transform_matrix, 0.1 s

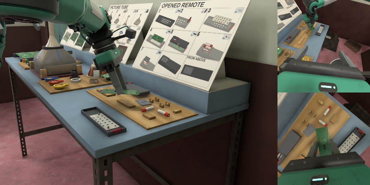R 668 -191 72, 29 -19 -94, -54 -84 1, 42. L 412 82 243, 29 -76 -58, -94 -33 -4, 110. Camera 397 -886 292, 41 86 -30, 90 -43 0
right matrix: 0.792 -0.536 0.294 0.668 -0.499 -0.844 -0.195 -0.191 0.352 0.008 -0.936 0.072; gripper: 0.042
left matrix: 0.157 -0.944 0.290 0.412 -0.555 -0.327 -0.765 0.082 0.817 -0.041 -0.576 0.243; gripper: 0.110

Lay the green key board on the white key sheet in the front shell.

right matrix: 0.919 -0.206 0.337 0.657 -0.188 -0.978 -0.086 -0.201 0.347 0.015 -0.938 0.073; gripper: 0.039
left matrix: 0.156 -0.944 0.291 0.412 -0.556 -0.327 -0.764 0.082 0.816 -0.043 -0.576 0.243
